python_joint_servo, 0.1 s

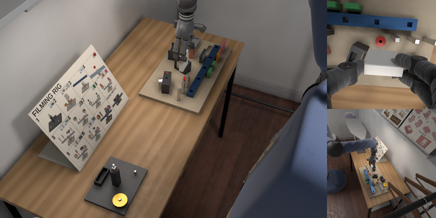R joints 113 54 -121 105 -76 9 32, 737 -424 181, 0 -1 -100, -27 96 -1, 48, tips 0 -36 176, 15 30 177, -15 39 178. Torso joints 710. Base. Camera 21 590 1156, 43 -52 -73, -77 -64 0
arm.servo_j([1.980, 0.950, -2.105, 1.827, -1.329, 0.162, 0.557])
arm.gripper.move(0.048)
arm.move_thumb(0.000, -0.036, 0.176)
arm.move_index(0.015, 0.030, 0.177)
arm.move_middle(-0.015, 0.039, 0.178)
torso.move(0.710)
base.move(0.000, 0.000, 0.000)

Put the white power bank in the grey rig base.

arm.servo_j([1.962, 0.899, -2.081, 1.881, -1.311, 0.163, 0.664])
arm.gripper.move(0.033)
arm.move_thumb(0.000, -0.017, 0.171)
arm.move_index(0.015, 0.024, 0.176)
arm.move_middle(-0.015, 0.019, 0.174)
